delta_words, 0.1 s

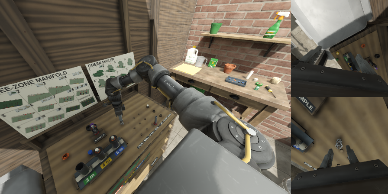R -191 589 475, 0 100 0, -29 0 96, 41. L -522 347 -21, 0 100 0, -7 0 100, 110. Base. Camera 693, 0 64 77, 100 0 0

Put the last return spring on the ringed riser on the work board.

R left 1 down 10 near 1 L right 0
